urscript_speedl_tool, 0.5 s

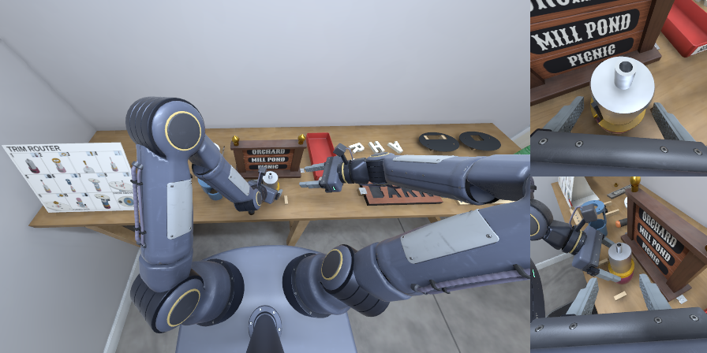R 142 512 339, -73 62 29, 37 0 93, 60. L 14 653 380, 31 72 62, 90 0 -44, 100. Base. Head -3 56. Camera 729, 0 83 55, 100 0 0

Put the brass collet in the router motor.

speedl(in_tool([0.000, 0.000, 0.000, 0.00, 0.00, 0.00]), a=5) # right
rq_move(117) # right
speedl(in_tool([0.000, 0.000, -0.083, 0.00, 0.00, 0.00]), a=5) # left
rq_move(24) # left
set_base([0.000, 0.000, 0.000])
set_head([0.00, 0.00])
